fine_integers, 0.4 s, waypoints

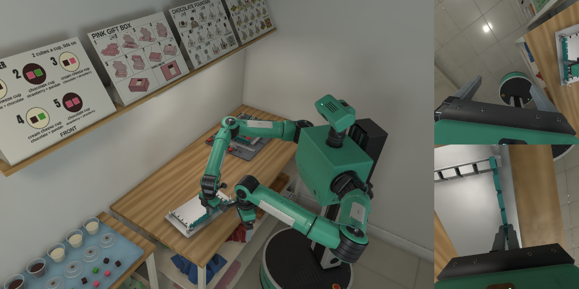R 641 -67 46, -1 -1 -100, -50 86 0, 7. L 587 275 319, 0 0 -100, 0 -100 0, 110. Base. Camera 917 1061 1329, -21 -78 -59, -97 25 2
64102,-6673,4571,8151,-30223,45,742,58726,27499,31941,31404,7,-37,11000,0,0,0

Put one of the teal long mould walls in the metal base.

64114,-6637,4169,8174,-30165,37,0,58752,27552,31916,31412,6,-24,11000,26,18,4
